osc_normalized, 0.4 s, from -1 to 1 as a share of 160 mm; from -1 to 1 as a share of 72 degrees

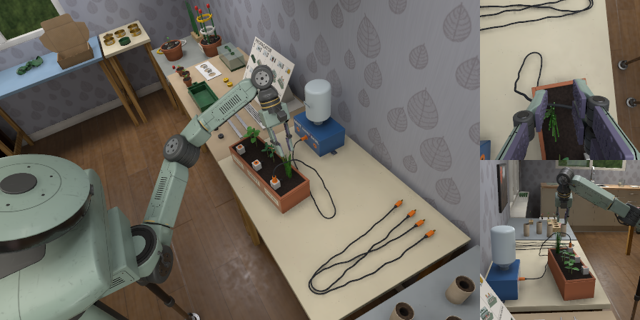R 765 122 283, -2 -43 -90, -100 3 0, 28. Base. Camera 468 -538 1001, 14 69 -71, 90 -39 -20

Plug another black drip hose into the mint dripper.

[0.000, 0.000, 0.000, 0.000, 0.000, 0.000, 0.53, 0.287, -0.396, -0.002]
